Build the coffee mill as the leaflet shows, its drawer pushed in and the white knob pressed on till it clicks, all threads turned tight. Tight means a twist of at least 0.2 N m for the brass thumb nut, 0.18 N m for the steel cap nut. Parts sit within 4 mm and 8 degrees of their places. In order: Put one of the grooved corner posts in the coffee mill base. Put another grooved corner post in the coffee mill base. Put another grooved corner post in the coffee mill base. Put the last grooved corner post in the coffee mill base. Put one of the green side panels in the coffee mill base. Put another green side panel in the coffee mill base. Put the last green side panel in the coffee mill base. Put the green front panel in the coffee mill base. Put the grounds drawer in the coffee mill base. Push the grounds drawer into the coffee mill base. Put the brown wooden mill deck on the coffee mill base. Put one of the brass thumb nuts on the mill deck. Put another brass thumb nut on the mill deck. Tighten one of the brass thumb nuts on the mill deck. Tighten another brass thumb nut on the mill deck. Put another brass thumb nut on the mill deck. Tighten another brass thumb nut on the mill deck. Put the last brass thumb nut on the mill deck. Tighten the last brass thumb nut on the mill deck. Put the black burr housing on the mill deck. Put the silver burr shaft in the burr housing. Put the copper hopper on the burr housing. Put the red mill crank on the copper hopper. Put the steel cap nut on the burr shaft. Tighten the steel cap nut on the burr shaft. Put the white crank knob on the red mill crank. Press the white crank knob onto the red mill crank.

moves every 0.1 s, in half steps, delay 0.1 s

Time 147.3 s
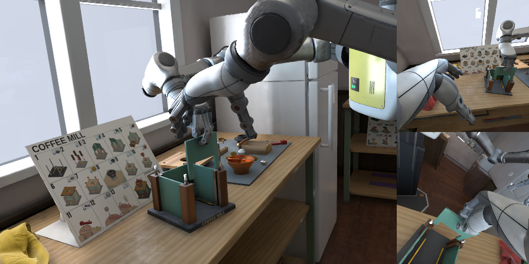C513 R499557483504600496570495429000t517542635i525558635m509558636r488546560e532510564 L507530400508586551594510468104t509510633i525388635m506387635r489387631e610516354

Rt502528487
Rt502528487m498485492
R503498505t502528488i497485494
Rt501528488
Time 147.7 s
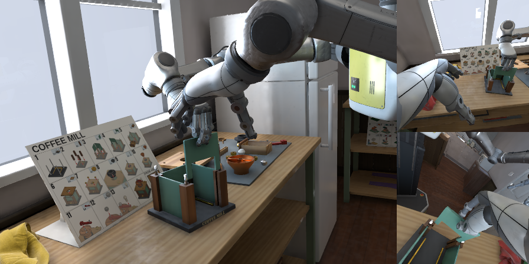C513 R499557483504600496570495429000t517542634i526559635m501556635r488546560e532510564 L507530400508586551594510468104t509510633i525388635m506387635r489387631e610516354

Rt501528488
Rt501528487m504486492
Rt501528487
R503498503500498500500t500528487m502486492
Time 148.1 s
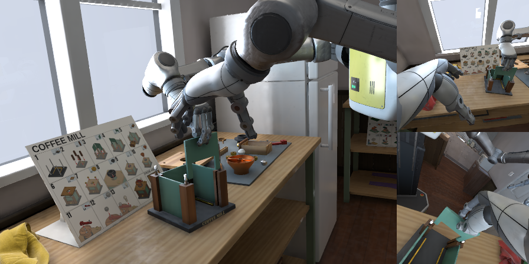C513 R499557484504600496570495429000t517542634i526559635m506557635r488546560e532510565 L507530400508586551594510468104t509510633i525388635m506387635r489387631e610516354

R501498502502486499500t500528488m498487493
R500500500502474501500t500529487i496487494m497488493
R502502499502480501500t500529487
R502504501t500529487m499487493
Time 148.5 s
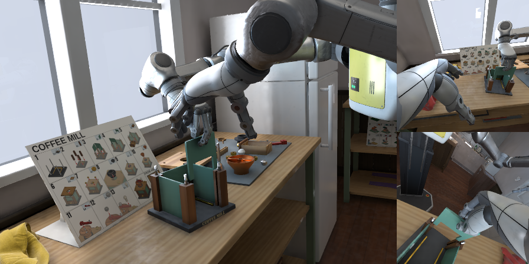C513 R498557483504600497578495437000t517541634i525558635m507557635r488546560e532509560 L507530400508586551594510468104t509510633i525388635m506387635r489387631e610516354

Rt500529487
Rt500529488
Rt500529488m501487493
Rt500529488
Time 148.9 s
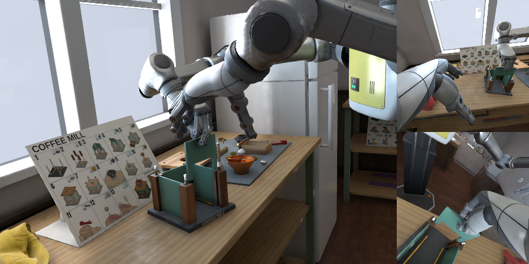C513 R498558484504600498579496438000t517541634i524559635m503556635r488546560e532509558 L507530401508586551594510468104t509510633i525388635m506387635r489387631e610516354

Rt500528487m503486492
Rt499529487i498485493
Rt499528487
R504498501t499528487m504486492
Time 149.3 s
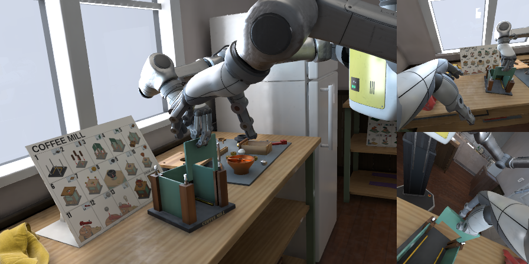C513 R498558483504600498579496438000t517541635i525559635m501555635r488546560e532509558 L507530400508586551594510468104t509510633i525388635m506387635r489387631e610516354

Rt498529488
Rt498529487i496486494m503486492
Rt498529488m501487493
Rt498529487m500488493
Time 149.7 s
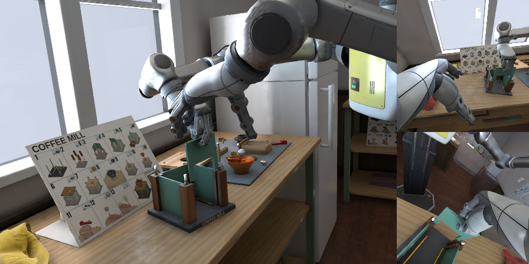C513 R498558483504600498579496438000t517541634i525558635m505556635r488546560e532509558 L507530400508586551594510468104t509510633i525388635m506387635r489387631e610516354

R505498503499500502500t498529487
R505498503498502507500t497529487m502487492
R505498503498502507500t497529487m502486492
R505500503t497529487
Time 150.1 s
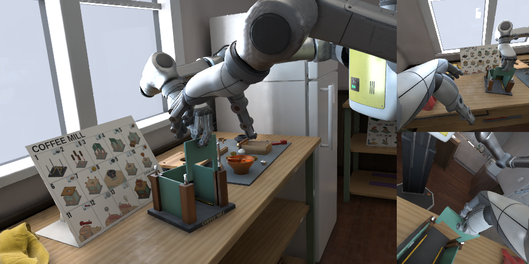C513 R498558483501600497578498438000t517541634i524559635m504556635r488546560e532509560 L507530400508586551594510468104t509510633i525388635m506387635r489387631e610516354

R505502503t497528488m500489494
Rt497529487m497492496
Rt497529487
Rt497529487m499489494
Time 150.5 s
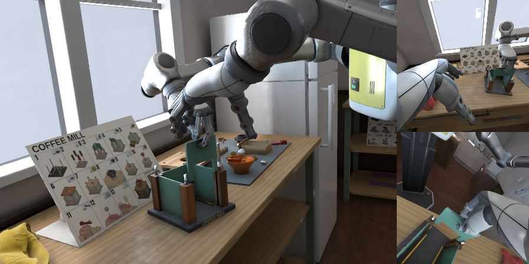C513 R499558483500600497578498438000t517541634i524558635m507557635r488546560e532509561 L507530400508586551594510468104t509510633i525388635m506387635r489387631e610516354

Rt497529487
Rt497528487
R501496502500502500500t497529488m498489495
Rt497529487
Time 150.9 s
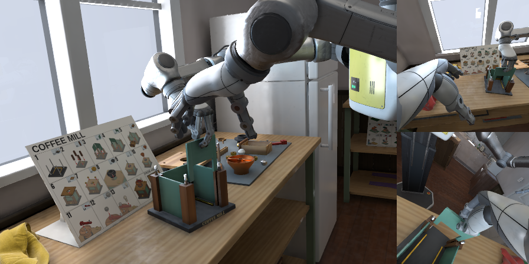C513 R499558483500600497578498437000t517541634i524558635m509557635r488546560e532509561 L507530400508586551594510468104t509510633i525388635m506387635r489387631e610516354

R503500503t497528487
R503502503t497528487m497489494
Rt497528487i498487494
Rt497528488m497488494
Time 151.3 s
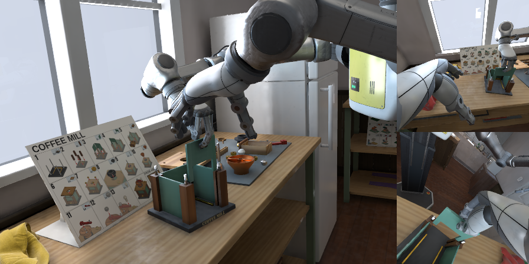C513 R498559483500600497578498437000t517541634i525558635m508557635r488546560e532509561 L507530400508586551594510468104t509510633i525388635m506387635r489387631e610516354

Rt497528488
Rt496528488
R503494503498502501500t496528488m499487493
R503488505496508499500t496528488
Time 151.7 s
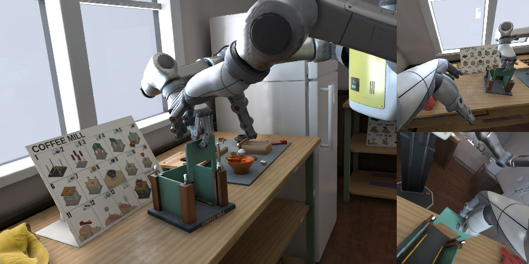C513 R498559483500600497577498437000t517541634i525558635m506557635r488546560e532509561 L507530400508586551594510468104t509510633i525388635m506387635r489387631e610516354

R503490505494508500500t496528488
R503496503t496528488m500487493
R502502501t496528488
Rt496528488
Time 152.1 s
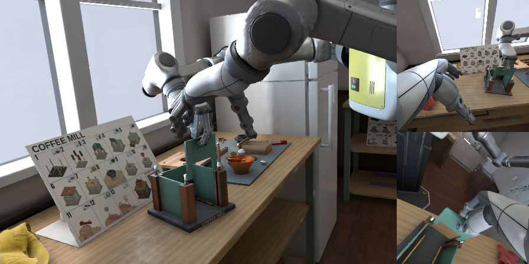C513 R498558484500600494575496434000t517541634i525558635m507557635r488546560e532510564 L507530401508586551594510468104t509510633i525388635m506387635r489387631e610516354

Rt496528488
Rt496528488i497487495m498488494
Rt496528488
Rt496528488
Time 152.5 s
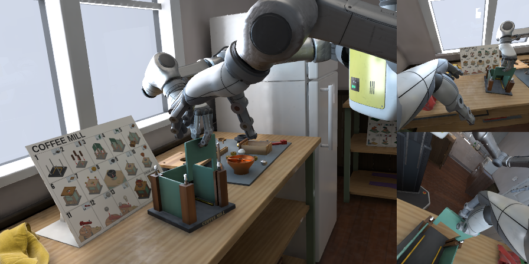C513 R498558483500600494575496434000t517541634i525558635m507557636r488546560e532510564 L507530400508586551594510468104t509510633i525388635m506387635r489387631e610516354

R503500503502502499500t496528488m499487493
R503502503t496528488
R504504501t496528488
R504506501t496528487m498488493
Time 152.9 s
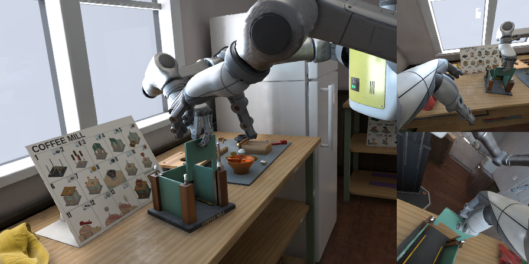C513 R498558484500600495574496433000t517541634i525558635m508557635r488546560e532510564 L507530400508586551594510468104t509510633i525388635m506387635r489387631e610516354

R503508503t496528487
R503508503t496528487
R503508503t496528488
Rt496528488
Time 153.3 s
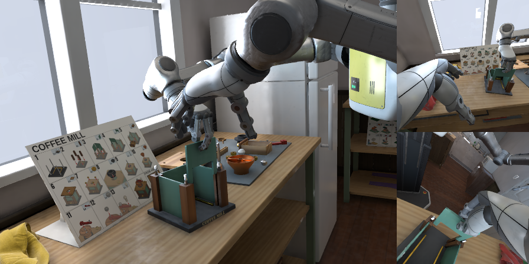C513 R498561483500600495574496433000t517541634i525558635m508557635r488546560e532511564 L507530400508586551594510468104t509510633i525388635m506387635r489387631e610516354

Rt496528488
R502498501t496528488
Rt496528488
Rt496528488
R503504503t496528488
R503512503t496528488
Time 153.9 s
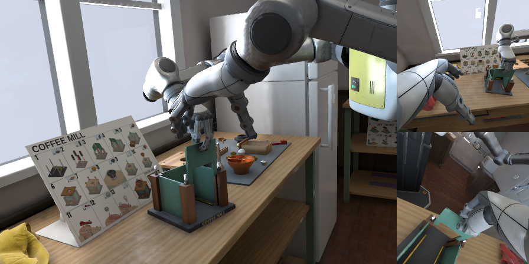C513 R498561483500600495574496433000t517541634i525558635m508557635r488546560e532511563 L507530400508586551594510468104t509510633i525388635m506387635r489387631e610516354

R505524503t496528488
R502536501t496528488
R502548501t496528488
R503558503t496528488m498487493
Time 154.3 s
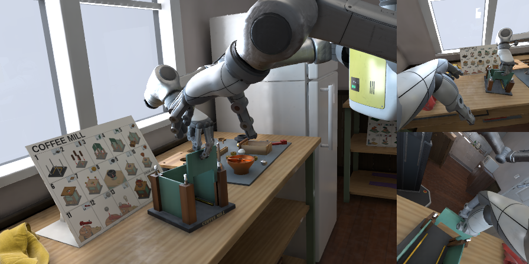C513 R498568483501600495574496433000t517541634i525558635m508557635r488546560e533514563 L507530400508586551594510468104t509510633i525388635m506387635r489387631e610516354

R503564503t496528488
R503568503t496528488
R502556501t496528488i498488495m496488494
R503534503t496528488
